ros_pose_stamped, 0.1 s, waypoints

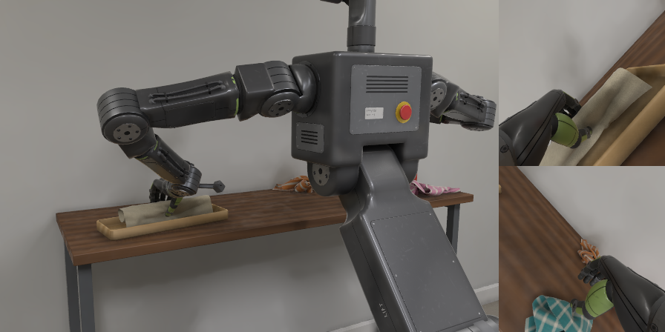R 407 -280 139, -1 0 -100, 97 26 -1, 40, tips 15 19 124, 21 74 125, 4 74 125, -13 75 122, -28 77 109. L 443 341 46, 52 12 -85, -85 13 -50, 13, tips 17 -30 124, 21 -59 125, 5 -58 124, -13 -58 122, -28 -59 110. Base. Camera -835 729 376, 88 -45 -16, -46 -89 0
right_pose: {position: {x: 0.4070, y: -0.2801, z: 0.1387}, orientation: {x: -0.609, y: -0.793, z: 0.001, w: 0.003}}
right_gripper: {position: 0.0402}
right_thumb: {thumb_x: 0.0149, thumb_y: 0.0191, thumb_z: 0.1243}
right_index: {index_x: 0.0207, index_y: 0.0743, index_z: 0.1255}
right_middle: {middle_x: 0.0040, middle_y: 0.0743, middle_z: 0.1251}
right_ring: {ring_x: -0.0128, ring_y: 0.0749, ring_z: 0.1216}
right_little: {little_x: -0.0275, little_y: 0.0770, little_z: 0.1093}
left_pose: {position: {x: 0.4429, y: 0.3409, z: 0.0455}, orientation: {x: -0.645, y: 0.712, z: -0.134, w: 0.243}}
left_gripper: {position: 0.0130}
left_thumb: {thumb_x: 0.0173, thumb_y: -0.0302, thumb_z: 0.1243}
left_index: {index_x: 0.0210, index_y: -0.0587, index_z: 0.1247}
left_middle: {middle_x: 0.0045, middle_y: -0.0578, middle_z: 0.1241}
left_ring: {ring_x: -0.0128, ring_y: -0.0582, ring_z: 0.1218}
left_little: {little_x: -0.0277, little_y: -0.0589, little_z: 0.1096}
base: {forward: 0.0000, left: 0.0000, turn_left: 0.000}

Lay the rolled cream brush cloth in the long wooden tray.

right_pose: {position: {x: 0.4072, y: -0.2803, z: 0.1386}, orientation: {x: -0.612, y: -0.791, z: 0.002, w: 0.004}}
right_gripper: {position: 0.0401}
right_thumb: {thumb_x: 0.0150, thumb_y: 0.0188, thumb_z: 0.1244}
right_index: {index_x: 0.0207, index_y: 0.0747, index_z: 0.1254}
right_middle: {middle_x: 0.0040, middle_y: 0.0744, middle_z: 0.1250}
right_ring: {ring_x: -0.0127, ring_y: 0.0750, ring_z: 0.1216}
right_little: {little_x: -0.0276, little_y: 0.0771, little_z: 0.1093}
left_pose: {position: {x: 0.4408, y: 0.3416, z: 0.0448}, orientation: {x: -0.647, y: 0.715, z: -0.127, w: 0.233}}
left_gripper: {position: 0.0005}
left_thumb: {thumb_x: 0.0162, thumb_y: -0.0448, thumb_z: 0.1201}
left_index: {index_x: 0.0205, index_y: -0.0545, index_z: 0.1234}
left_middle: {middle_x: 0.0046, middle_y: -0.0563, middle_z: 0.1234}
left_ring: {ring_x: -0.0126, ring_y: -0.0562, ring_z: 0.1215}
left_little: {little_x: -0.0275, little_y: -0.0580, little_z: 0.1092}
base: {forward: -0.0001, left: -0.0002, turn_left: 0.000}
